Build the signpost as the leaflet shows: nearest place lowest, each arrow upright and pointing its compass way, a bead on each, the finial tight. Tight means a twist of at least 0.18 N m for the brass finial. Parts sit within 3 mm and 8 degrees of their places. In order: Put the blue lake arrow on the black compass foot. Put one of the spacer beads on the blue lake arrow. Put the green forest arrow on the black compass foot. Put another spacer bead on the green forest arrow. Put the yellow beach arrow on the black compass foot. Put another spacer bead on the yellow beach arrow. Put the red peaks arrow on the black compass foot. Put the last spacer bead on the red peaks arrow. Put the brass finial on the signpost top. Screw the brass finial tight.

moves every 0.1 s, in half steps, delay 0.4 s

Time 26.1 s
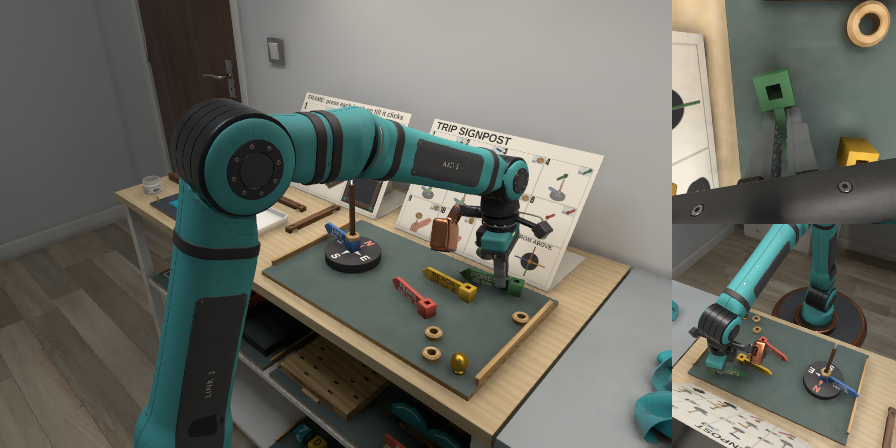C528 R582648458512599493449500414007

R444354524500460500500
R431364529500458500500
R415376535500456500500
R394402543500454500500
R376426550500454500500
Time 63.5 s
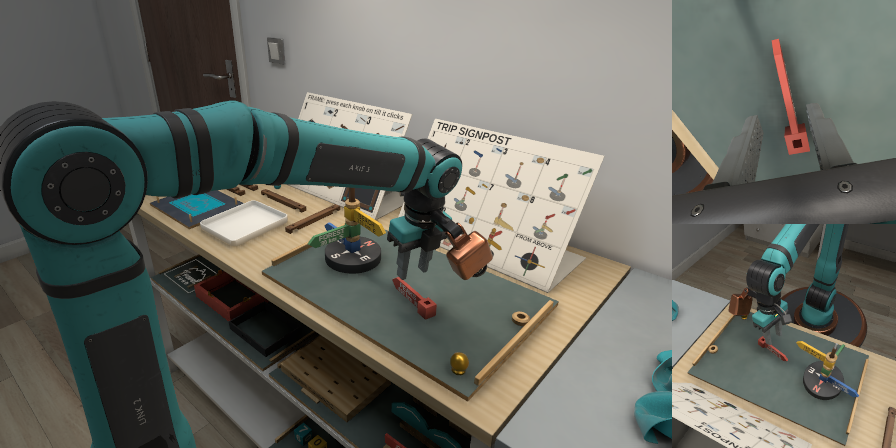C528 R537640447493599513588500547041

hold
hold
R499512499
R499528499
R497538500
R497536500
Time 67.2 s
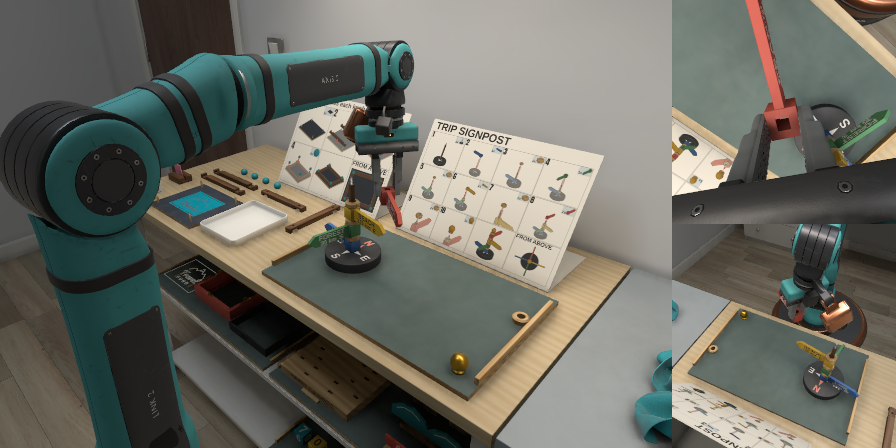C528 R520599465505599487405501470026

R445496569499368501500
R445502572500368500500
R447504568500376500500
R449504562501388501500
R460502548501414501500
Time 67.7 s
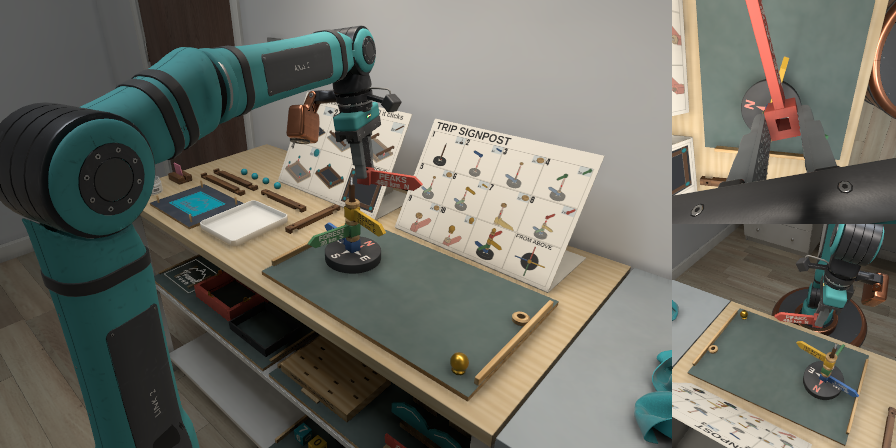C528 R510595480514599496474500403026

R471502533501438501500
R485500516500466500500
R493498504500484500500
hold
hold
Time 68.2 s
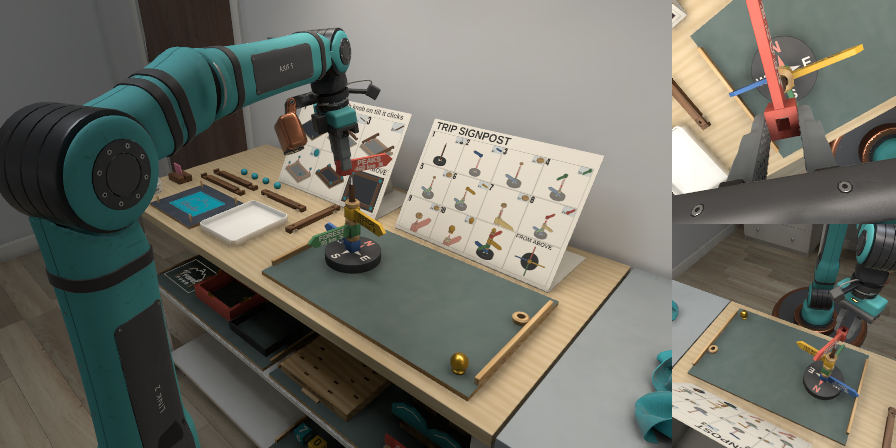C528 R500597493512599507549500413026

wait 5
R515498495
R531500496
R537504496
R530510498
R514518497
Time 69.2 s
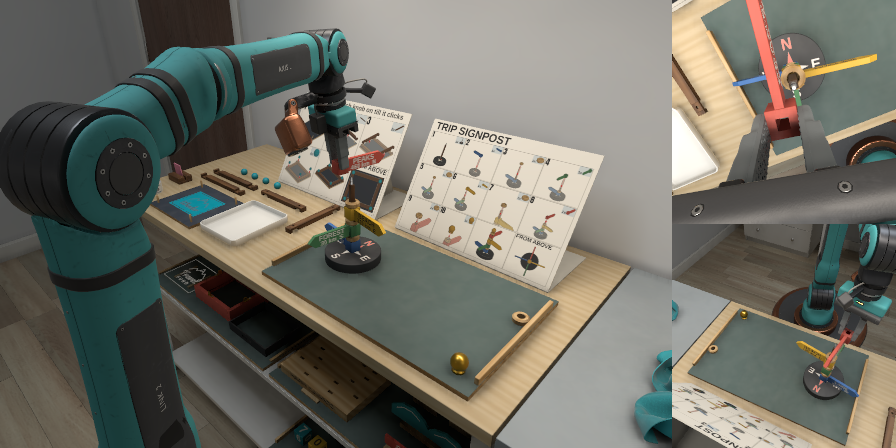C528 R500597494512599508555500417026

R506524497
R501528496
R500526497
R498522496
R500518497
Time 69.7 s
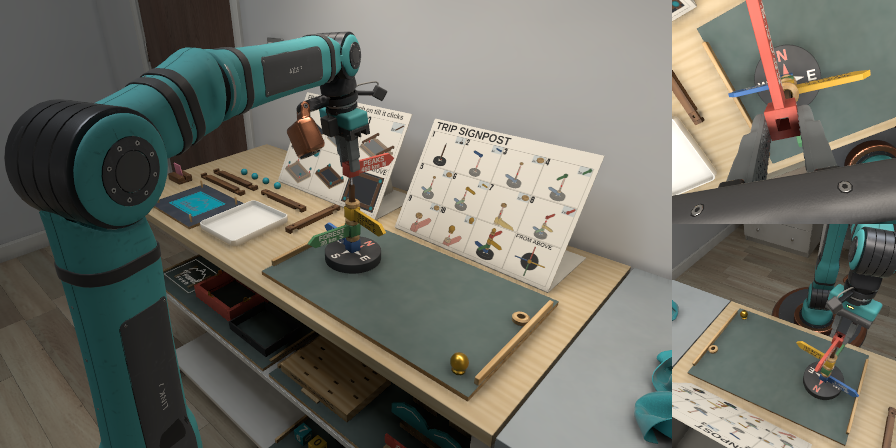C528 R505599493511599507555500417026

hold
R500504497
hold
hold
R500514497
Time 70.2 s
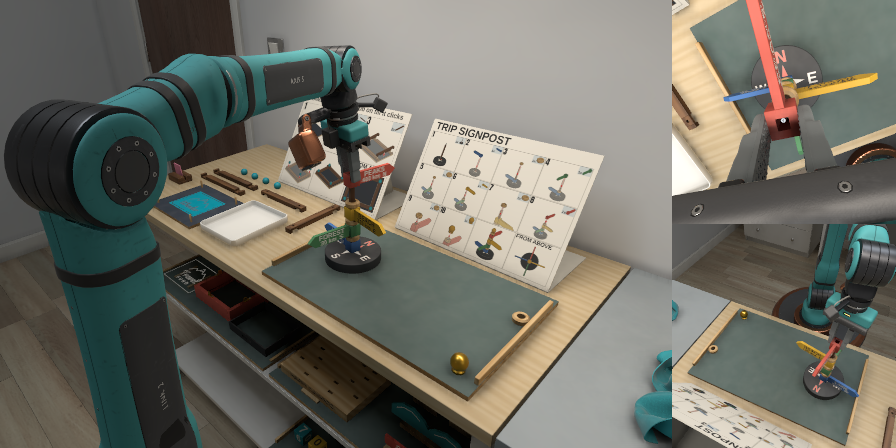C528 R506605493512599508555500417026

R500532497
R500544497
R500540497
R498524496
R500510497
hold
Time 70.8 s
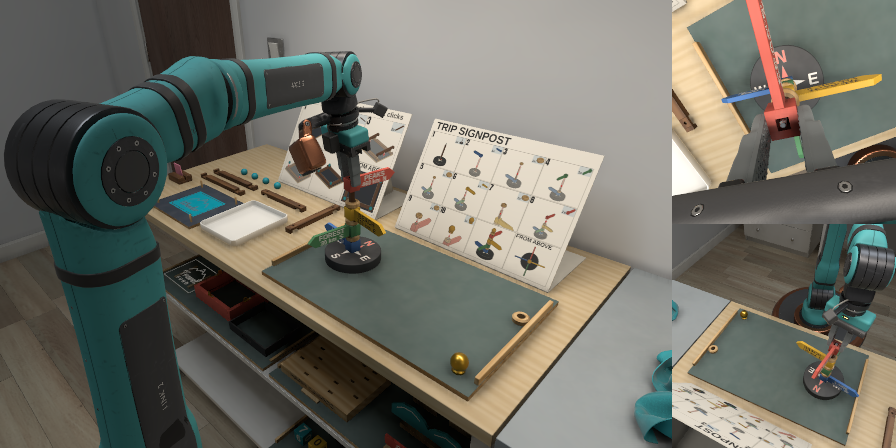C528 R506608493511599508555500417026

hold
R500498497500500500514
hold
hold
hold
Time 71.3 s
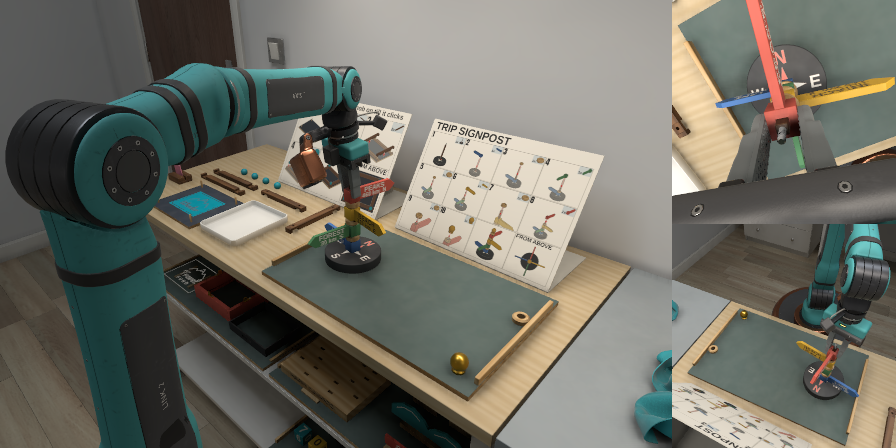C528 R506614493512599508555500417026

R497484497
R497462497
R488434489
R471410475
R483424451500512500500
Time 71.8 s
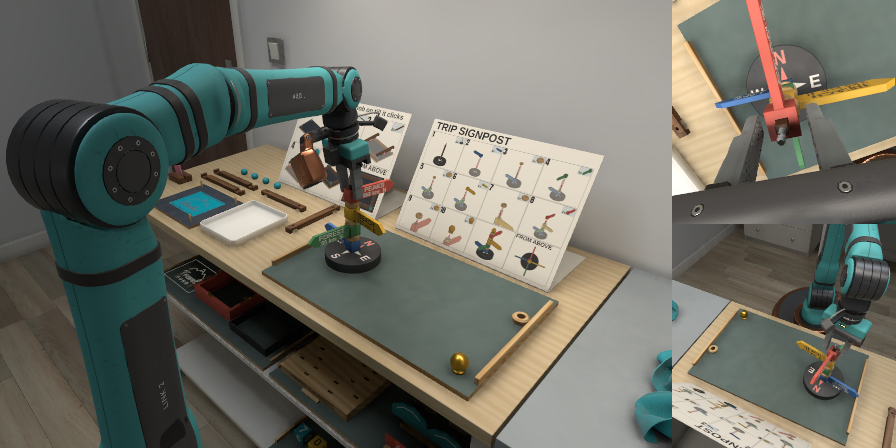C528 R506613493511599508555500417040

R523470426500530500500
R574522410500546500500
R606554411500554500500
R618562416500554500500
R621564419500554500500
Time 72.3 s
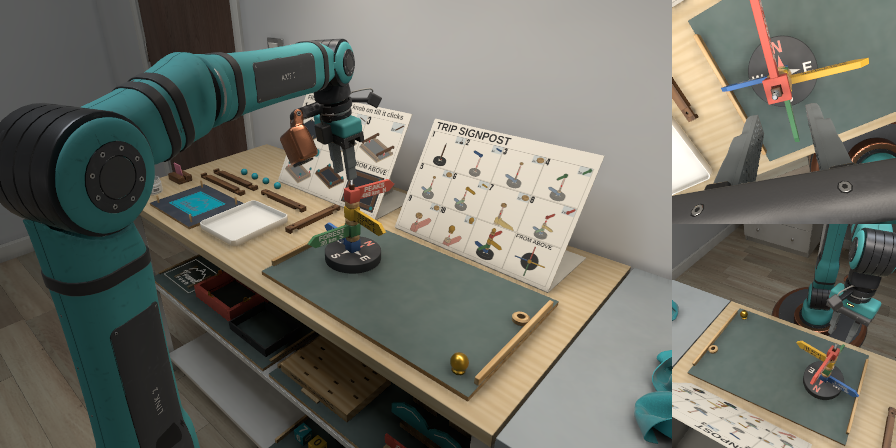C528 R503600487512599507550500413040

R621566422499552499503
R621564422499554499500
R621566422499552499500
R622564423500554497500
R621564422500554497500
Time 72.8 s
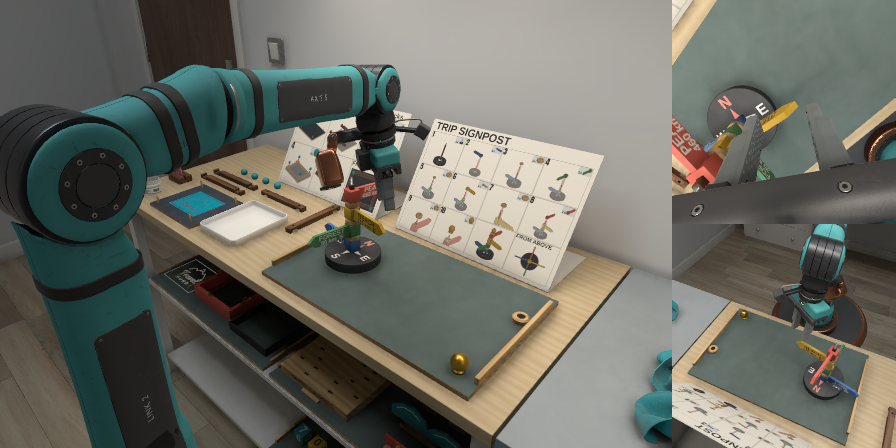C528 R528613469513599502512501401043

R622566423499554499500
R621566422499552499500
R622566423499552499500
R615564425499550499500
R608558429500548500500
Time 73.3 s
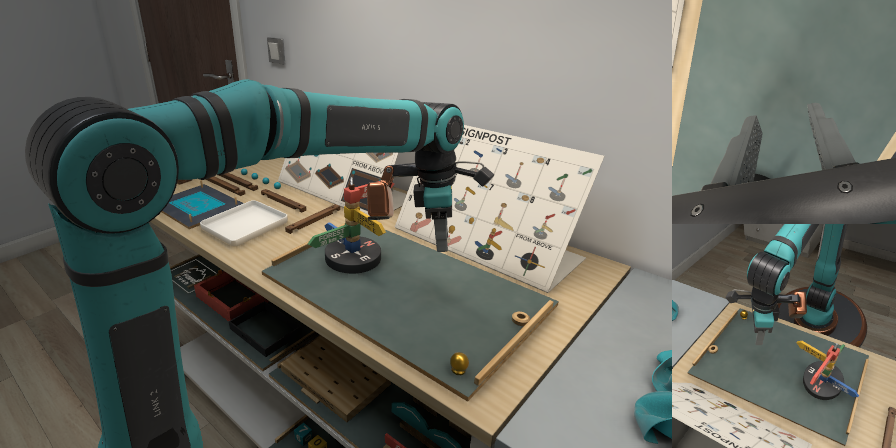C528 R554627452513599496472500404043

R592550441501540499500
R569536456500532497500
R543522472500520497500
R521510487499510499500
hold
